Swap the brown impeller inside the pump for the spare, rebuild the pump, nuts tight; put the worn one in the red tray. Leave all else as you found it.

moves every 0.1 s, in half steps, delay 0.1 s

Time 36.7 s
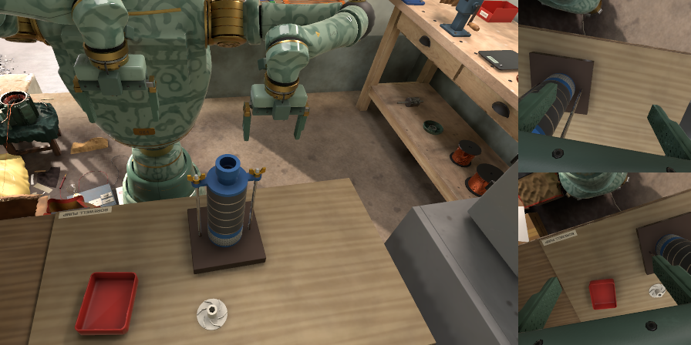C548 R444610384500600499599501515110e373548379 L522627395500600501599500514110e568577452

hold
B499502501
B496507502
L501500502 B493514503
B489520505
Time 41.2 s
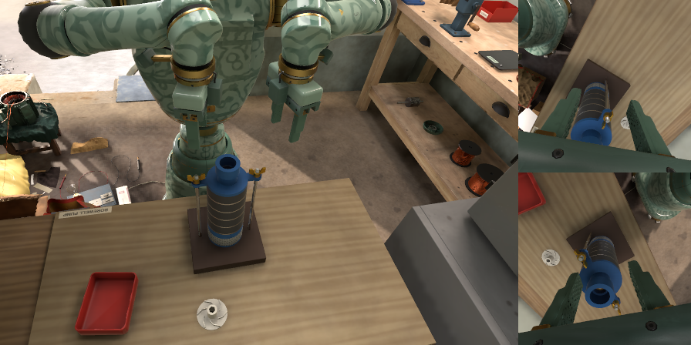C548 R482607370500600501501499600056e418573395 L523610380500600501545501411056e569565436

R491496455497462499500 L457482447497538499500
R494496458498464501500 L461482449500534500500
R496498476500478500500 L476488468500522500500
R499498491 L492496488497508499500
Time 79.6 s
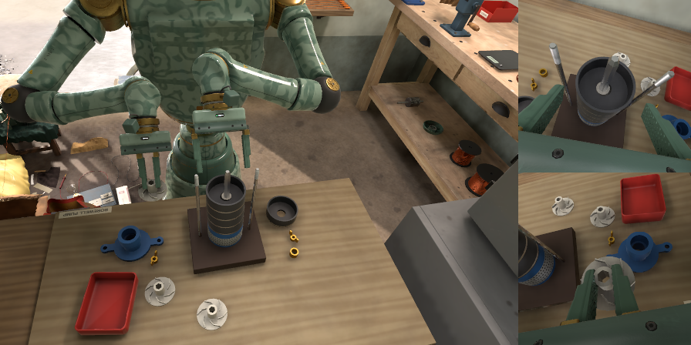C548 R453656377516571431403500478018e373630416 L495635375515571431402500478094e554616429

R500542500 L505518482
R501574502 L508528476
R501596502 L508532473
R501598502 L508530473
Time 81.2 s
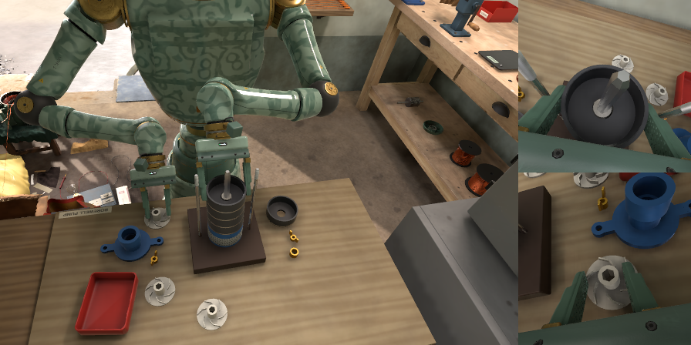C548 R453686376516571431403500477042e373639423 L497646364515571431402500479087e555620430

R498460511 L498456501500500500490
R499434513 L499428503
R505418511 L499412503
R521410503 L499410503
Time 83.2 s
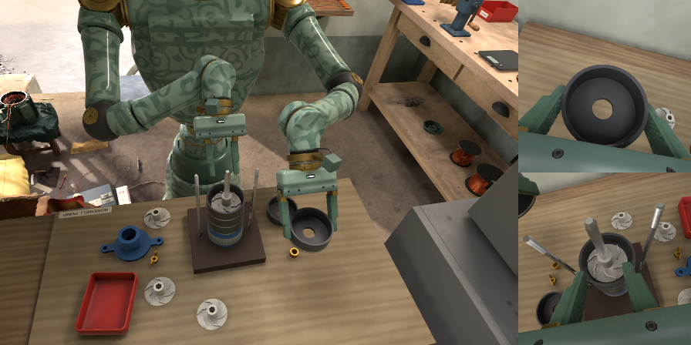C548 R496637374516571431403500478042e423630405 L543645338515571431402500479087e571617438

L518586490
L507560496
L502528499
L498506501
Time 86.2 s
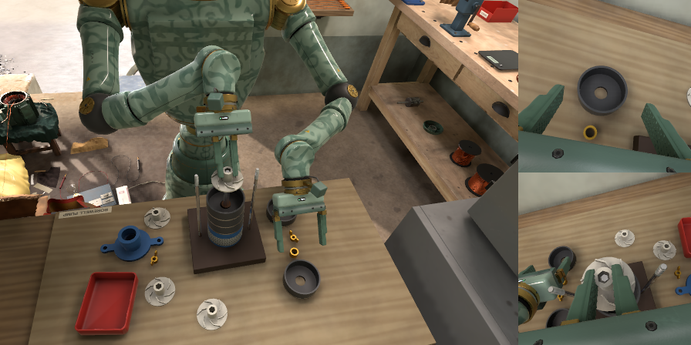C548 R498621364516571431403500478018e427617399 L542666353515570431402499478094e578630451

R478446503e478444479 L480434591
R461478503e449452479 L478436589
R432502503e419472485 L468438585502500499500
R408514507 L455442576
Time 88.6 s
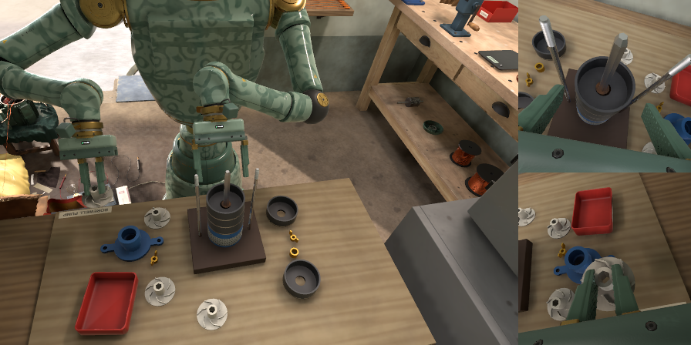C548 R423658369516571431403500478018e348622438 L495644374515571431402500478094e551629434

R500588500499502498500 L508530473
R501600502 L508528473
R499592503 L506526474
R499576503 L506522477
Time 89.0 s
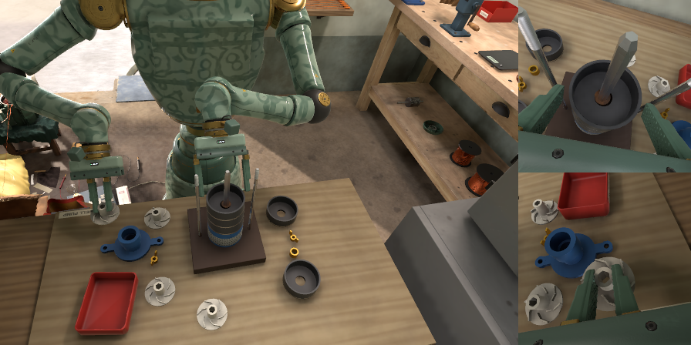C548 R423677369516570431402501478018e351630442 L496650368516571431402500478094e552628434

R499554503 L505518482
R501534502 L504514488
L501506494
R498504501
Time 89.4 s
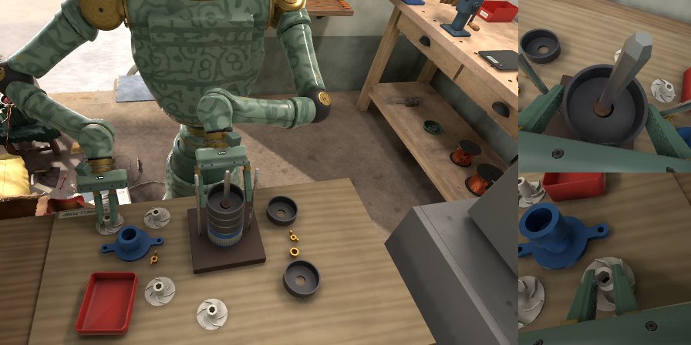C548 R423686370516570431402500478018e352633443 L497653365515571431402500478094e553628434

hold
R500500500500500500524 L500498500500500500460
L500500500500500500460
L500500500500500500460
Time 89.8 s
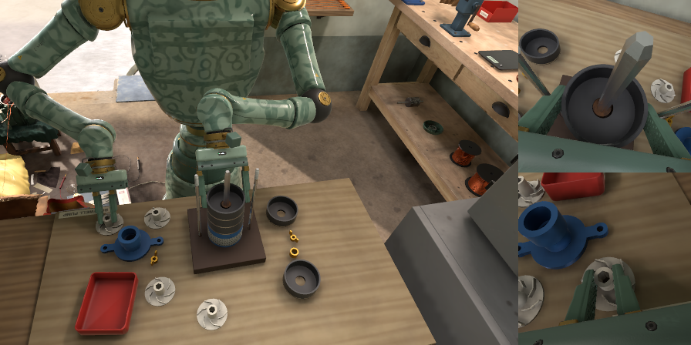C548 R423686370516570431402500478036e352633443 L497653365515571431402500478087e553628434

L499500503500500500490
R499484506 L499482503500500500490
R498460511 L498454501500500500490
R502440513 L500426500
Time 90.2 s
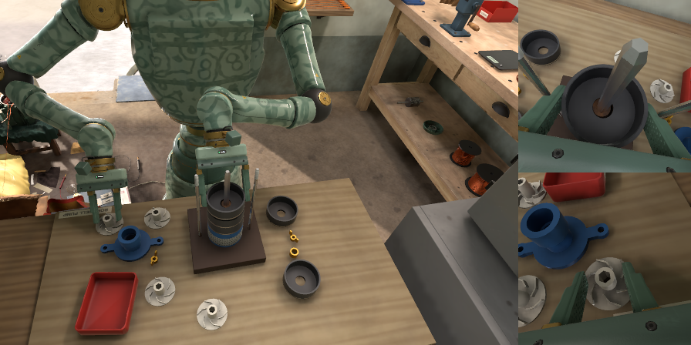C548 R422682371516570431402501478042e351631443 L497649365515571431402500478087e552627433

R510430515 L501410502
R531432510 L499406503
R559442506 L498404501
R580450501 L501408502499500498500
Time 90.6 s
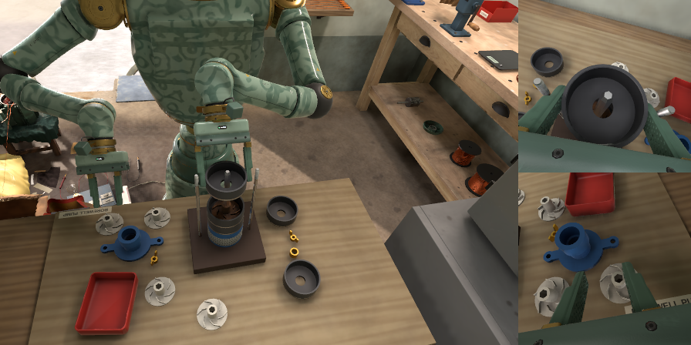C548 R429668373516570431402501478042e354632439 L497630365515571431402500478087e550619428

R594454499e594568453 L503412501
R598458502e607566454 L514430500
R602458504 L533454499
R602462504 L563480496
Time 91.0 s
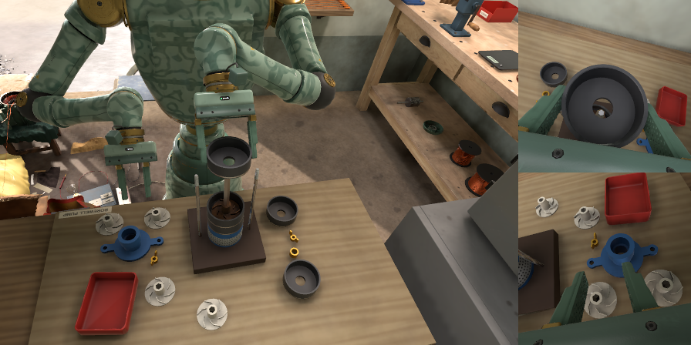C548 R450659373516570431402501478042e376645428 L500615364516571431402500478087e551610426

R602464504 L590498494e562518528
R602466504 L605510494e572530538
R603466505 L610518495
R601468506 L609526494
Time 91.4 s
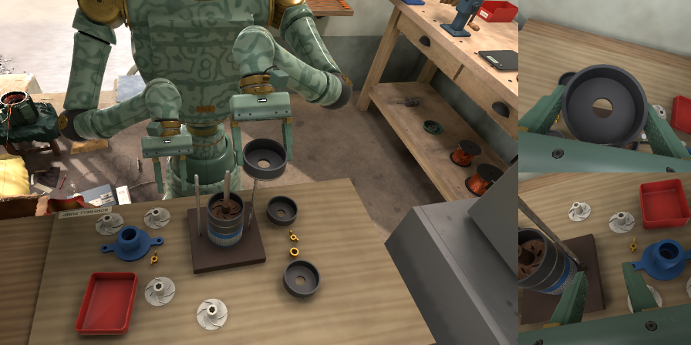C548 R472652373515570431402500478042e402650421 L521617363515571431402500478087e565615433

R601468506500500500500 L606534493
R597470507 L602542494
R587474507 L598552494
R561482505 L589566493500500500500
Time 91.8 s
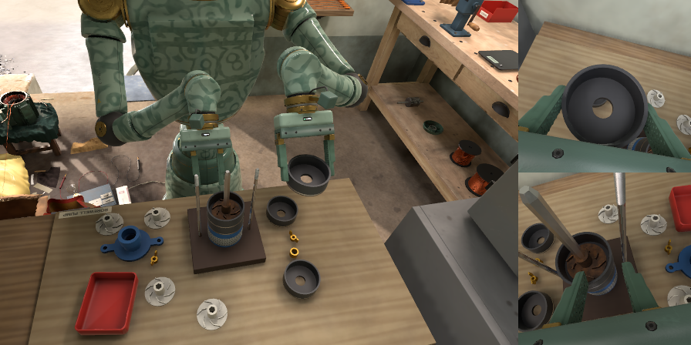C548 R490646374515571431402500479042e420649419 L541624361516571431402500478087e576619442

R528492503 L579576495
L564588495
R498498501 L553596496
L539596497
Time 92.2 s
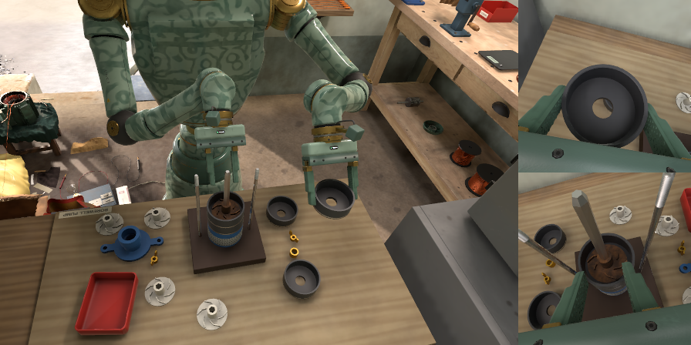C548 R496645374515570431402500479042e428647419 L559645360516570431402500478087e585627457

L523588499
L512562499e493526519
L503528501
hold
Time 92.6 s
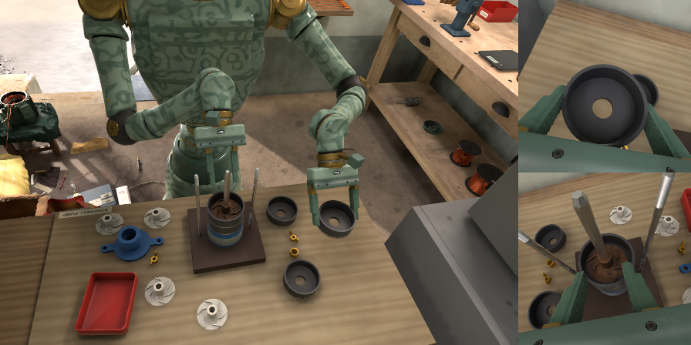C548 R496645374515570431402500479042e428647419 L562658359516570431402500478087e585632461

hold
hold
R500512490 L500528500501500502500
R504524478 L500560500
R504530471500498500500 L500588500
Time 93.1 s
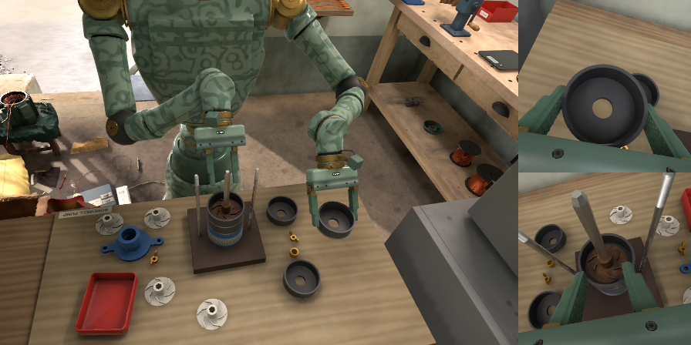C548 R496646373515570431402500479042e426646417 L562663360515571431402500478087e584634463

R505528472 L500598500
R505526475 L500590500
R506522477 L500574500
R505518482 L500552500
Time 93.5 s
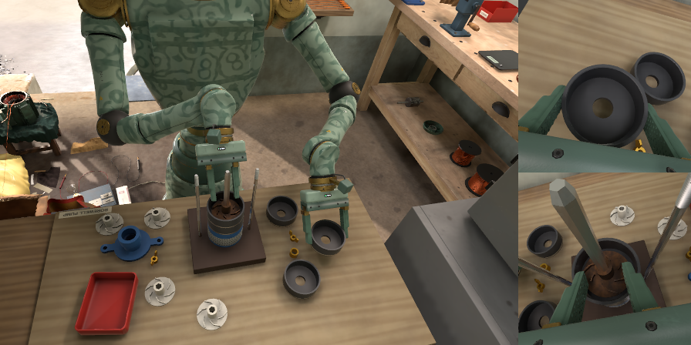C548 R498652367516570431402500478042e424644415 L562681359515571431402500478087e581639464

R504514488 L498534501
R500506493 L498516501
hold
hold
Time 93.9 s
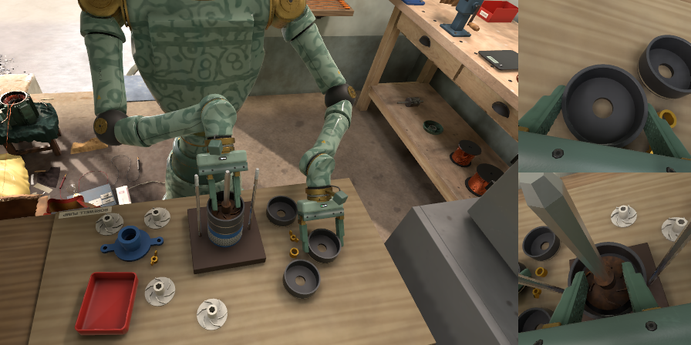C548 R498655364516570431403500478042e423642413 L562689359515571431402500479087e579641465

R499498503500500500460 L499498503500500500515
R499498503500500500460
R501500502500500500472
R500500500 L500498500
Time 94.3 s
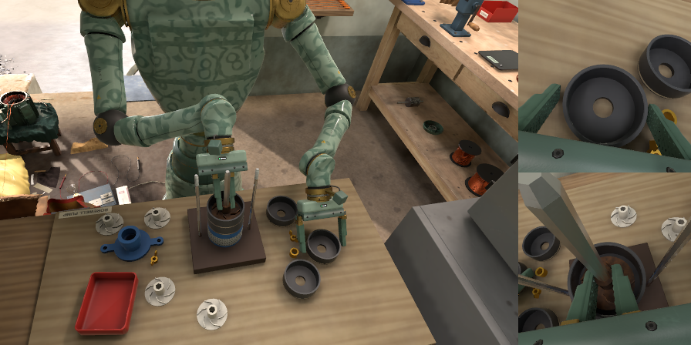C548 R498655364516570431403500478018e423642413 L562689360515571431402500479102e579641465

R500494500 L500494500
R500470500 L497476507
R500438500 L497454514
R498410501 L495434518
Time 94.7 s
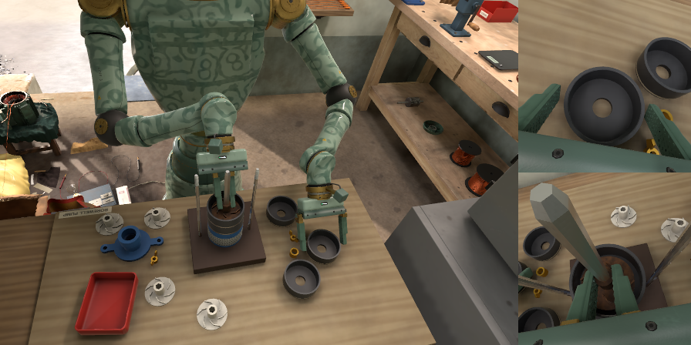C548 R498651364516572432403500477018e425642413 L562684361515571431402500478102e581640466

R498400501 L495424518
R498398501 L496416512
R498390504 L498412508e513478491
R498392504 L498426504
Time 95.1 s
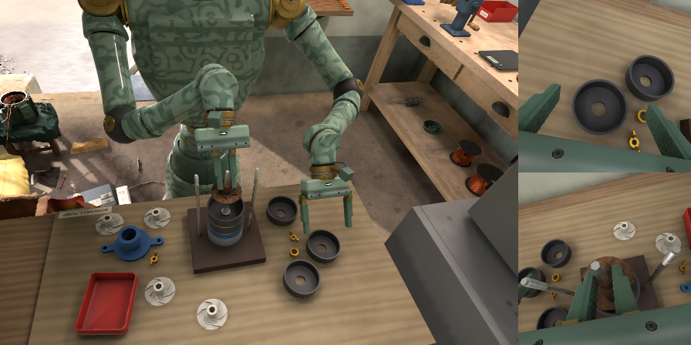C548 R498631364516571432403500478018e434637412 L561667363515571431402500478102e585635466

R498398504 L499444503
R496412501 L499468503
R488428496
R470464484500500500500
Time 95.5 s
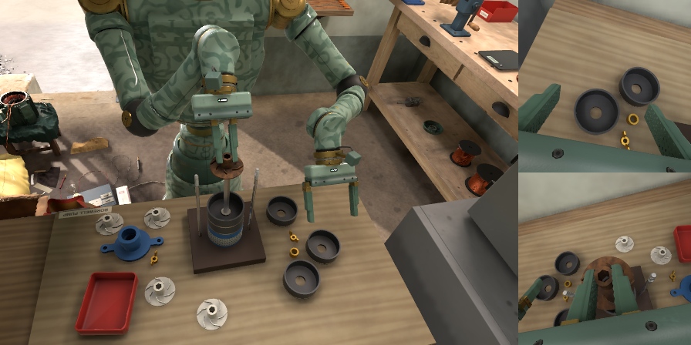C548 R497612364516570431403500478018e445631413 L561659363515571431402500478102e586633464

R449498467
R426514456
R413516450
R408518449
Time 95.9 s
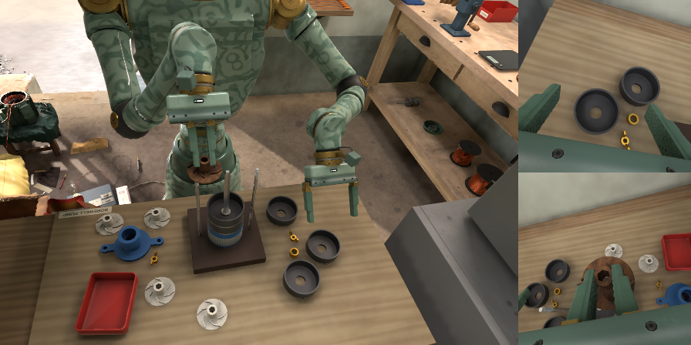C548 R483613355516571431403500478018e433632408 L561660363515571431402500478102e586633464

R406522447
R408526446
R409528448e413510501
R410532450e419514509
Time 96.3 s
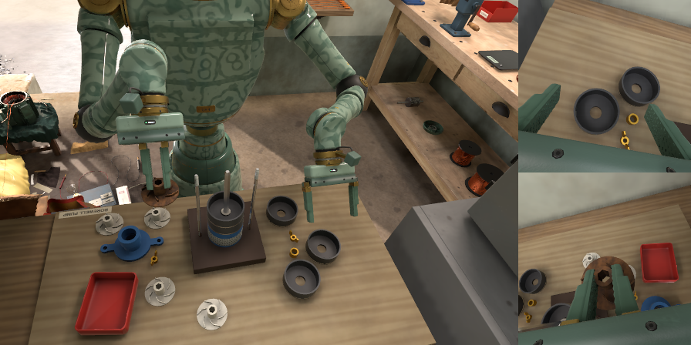C548 R466618345516571431403500478018e417633406 L561660363515571431402500478102e586633464

R413536450
R414544452
R418552454
R426564458
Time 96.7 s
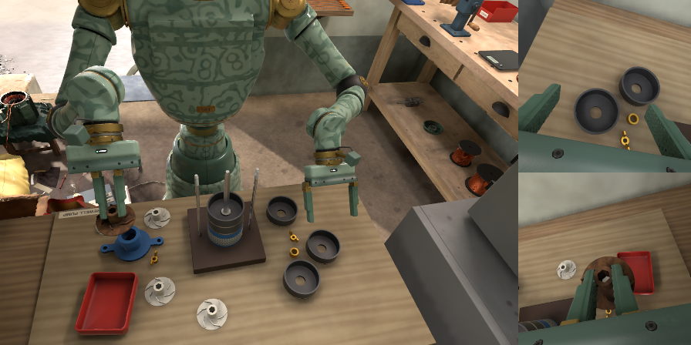C548 R447627334516571431403500478018e400636408 L561660363515571431402500478102e586633464

R435572464
R453572474e466524532
R470564484
R487536495
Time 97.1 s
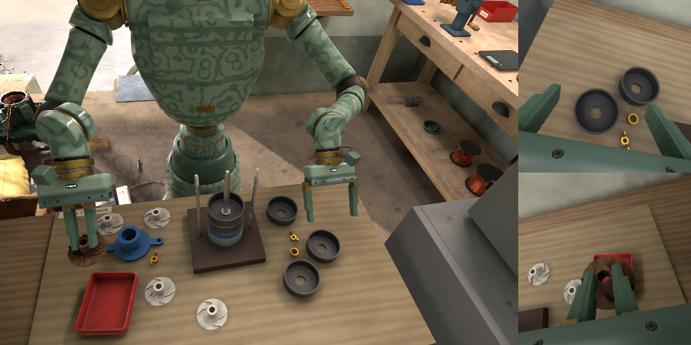C548 R435642327516571432403500477018e389639414 L561660363515571431402500478102e586633464

hold
R501500502
hold
R501500502 L498500501
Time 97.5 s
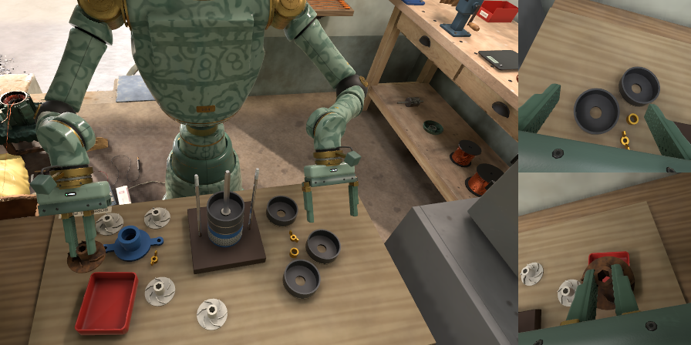C548 R434646327516571431403500478018e388641416 L561660363515571431402500478102e586633464

R501510502e473490492 L498512501e508502497
R500528500e448486484 L500530500e517508493
R500544500e443492480 L502544499e522518493
R502548499e452498482 L500548500e519526492
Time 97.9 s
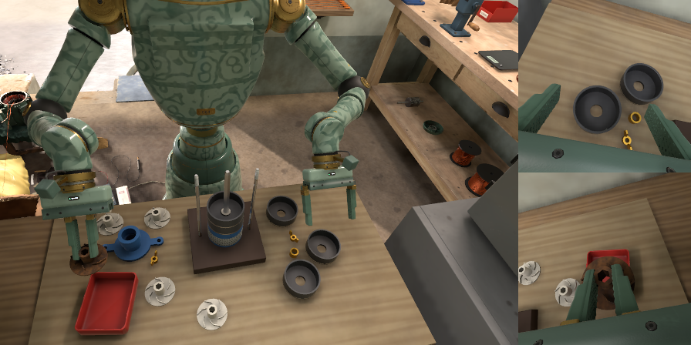C548 R434652327515571431402500478018e380639414 L561666363515571431402500478102e589635463

R501542502e462500483 L501542502e517526493
R499528503e466500482 L499528503e518522490
Re474488486 Le514508493
R498498501
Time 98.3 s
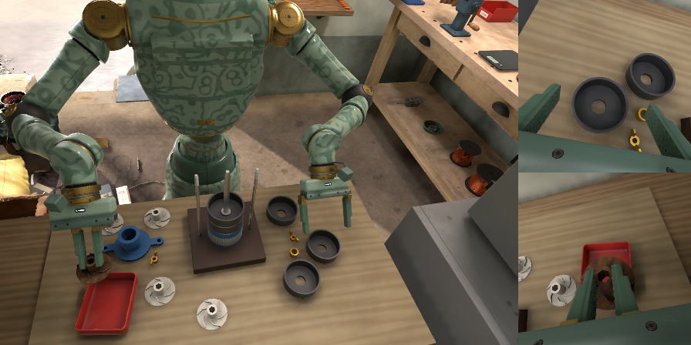C548 R434659326516571431403500478018e372639410 L561673363515571431402500478102e592639462

hold
L499500503
hold
R502502499
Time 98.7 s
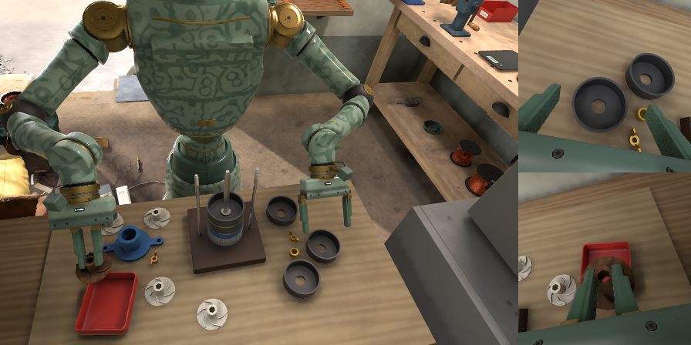C548 R434658327516571431403500478018e372638410 L561672363515571431402500478102e592639462

R507514486
R516534467
R521562459497502499500
R519580463
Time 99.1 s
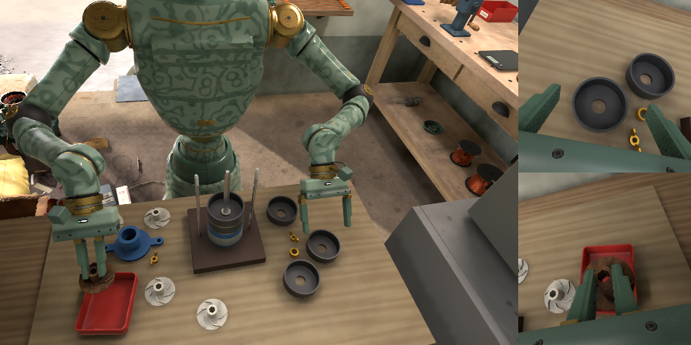C548 R437666321516571431402500478018e377641408 L561672363515571431402500478102e592639462

R510584479
R503576493
R501558502
R499540503
